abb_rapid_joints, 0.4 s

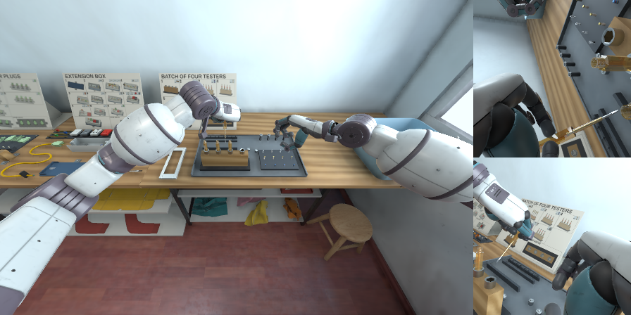R joints 78 64 -54 114 78 -31 20, 728 -170 143, 14 52 -84, 84 39 38, 10, tips 24 37 133, 26 80 135, 8 54 93. L joints 86 33 -52 107 38 -65 -33, 849 54 165, 70 25 -67, -27 96 7, 0, tips 24 -43 133, 28 -70 136, 9 -55 80. Torso joints 393. Base. Head 0 45. Camera 231 0 546, 71 0 -71, 0 -100 0
T_ROB_R: MoveAbsJ [78.4,64.0,-53.6,114.3,78.1,-30.9,19.9], vmax, fine, tool0;
T_ROB_R: g_MoveTo 9.7;
T_ROB_R: Set_thumb [24.4,36.7,133.0];
T_ROB_R: Set_index [26.2,79.7,134.9];
T_ROB_R: Set_middle [8.4,54.1,92.9];
T_ROB_L: MoveAbsJ [86.2,33.4,-52.2,107.0,37.9,-65.0,-32.8], vmax, fine, tool0;
T_ROB_L: g_MoveTo 0.0;
T_ROB_L: Set_thumb [24.5,-42.9,133.4];
T_ROB_L: Set_index [28.2,-70.3,136.2];
T_ROB_L: Set_middle [9.0,-55.3,79.7];
Set_torso [392.8];
Set_base [0.0,0.0,0.0];
Set_head [0.0,45.0];

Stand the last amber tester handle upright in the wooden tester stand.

T_ROB_R: MoveAbsJ [78.4,63.9,-53.6,114.4,77.9,-31.0,20.0], vmax, fine, tool0;
T_ROB_R: g_MoveTo 9.6;
T_ROB_R: Set_thumb [24.3,37.0,133.0];
T_ROB_R: Set_index [26.0,79.8,134.8];
T_ROB_R: Set_middle [8.3,54.1,92.3];
T_ROB_L: MoveAbsJ [78.9,28.1,-58.1,121.6,-6.6,-70.8,-20.4], vmax, fine, tool0;
T_ROB_L: g_MoveTo 0.3;
T_ROB_L: Set_thumb [25.2,-50.8,130.1];
T_ROB_L: Set_index [29.2,-61.8,131.7];
T_ROB_L: Set_middle [9.0,-55.3,79.4];
Set_base [0.1,0.1,0.0];
